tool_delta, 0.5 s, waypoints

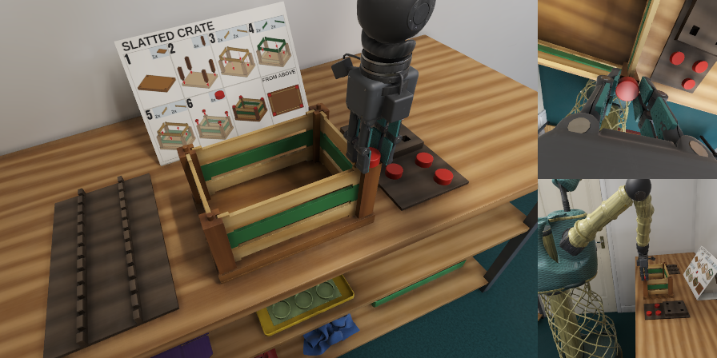R 133 382 427, 0 100 0, 92 0 39, 32. Base. Camera 1361, -6 71 70, 100 9 0

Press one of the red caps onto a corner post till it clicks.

R500500500500500500520 B500500500
